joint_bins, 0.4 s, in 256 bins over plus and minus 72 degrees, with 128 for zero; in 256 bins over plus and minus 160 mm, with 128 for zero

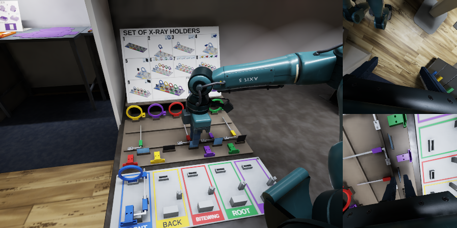R joints 114 63 -123 113 -85 75 156, 413 -301 64, 0 0 -100, -94 34 0, 20. L joints 24 113 -4 125 120 -95 31, 285 379 242, 0 0 -100, 0 100 0, 110. Torso joints 275. Base. Head -29 37. Camera 105 -42 462, 70 -39 -60, -48 -87 0

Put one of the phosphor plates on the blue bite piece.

127 128 128 127 128 127 127 46 128 128 128 128 128 128 128 255 128 128 128 128 128 128
